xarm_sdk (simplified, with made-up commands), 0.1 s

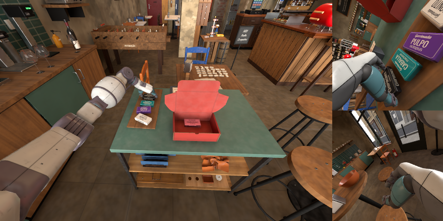R 454 -590 1192, 60 -63 -50, -78 -60 -17, 30, tips 21 33 153, 30 83 155, 6 83 154. L 954 351 832, 46 5 -89, -11 99 0, 66, tips 21 1 154, 21 -117 155, 9 -54 93. Head 15 42. Camera 214 21 1405, 71 18 -68, 25 -97 0
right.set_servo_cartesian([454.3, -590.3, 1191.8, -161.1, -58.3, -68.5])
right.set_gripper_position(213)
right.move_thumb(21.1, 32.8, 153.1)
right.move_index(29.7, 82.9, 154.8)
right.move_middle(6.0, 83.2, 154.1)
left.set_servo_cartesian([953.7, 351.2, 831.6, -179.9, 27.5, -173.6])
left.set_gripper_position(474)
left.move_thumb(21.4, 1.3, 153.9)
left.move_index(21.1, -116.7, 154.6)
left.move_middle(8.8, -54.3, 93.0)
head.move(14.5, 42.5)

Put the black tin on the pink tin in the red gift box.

right.set_servo_cartesian([454.5, -590.4, 1191.7, -161.1, -58.3, -68.5])
right.set_gripper_position(212)
right.move_thumb(21.6, 32.9, 152.6)
right.move_index(29.7, 83.2, 154.9)
right.move_middle(6.0, 82.7, 154.3)
left.set_servo_cartesian([953.3, 351.0, 836.6, -180.0, 27.5, -173.6])
left.set_gripper_position(360)
left.move_thumb(21.5, -9.1, 154.8)
left.move_index(22.1, -100.5, 155.6)
left.move_middle(8.8, -53.8, 89.6)
